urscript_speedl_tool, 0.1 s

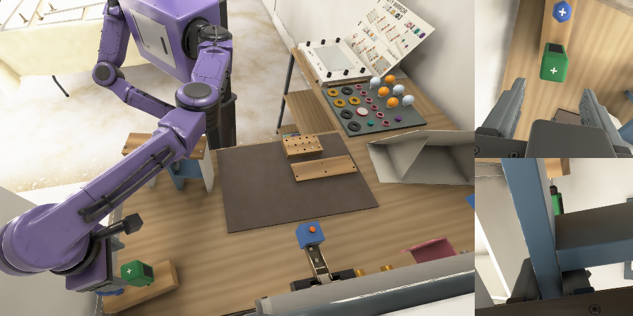R -236 655 416, -7 0 -100, 100 0 -7, 20. L -256 503 77, 0 100 0, -35 0 94, 65. Base. Camera 799, -1 83 56, 100 2 0

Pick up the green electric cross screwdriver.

speedl(in_tool([0.000, 0.000, 0.000, 0.00, 0.00, 0.00]), a=5) # right
rq_move(255) # right
speedl(in_tool([0.000, 0.000, 0.000, 0.00, 0.00, 0.00]), a=5) # left
rq_move(77) # left
set_base([0.000, 0.000, 0.00])
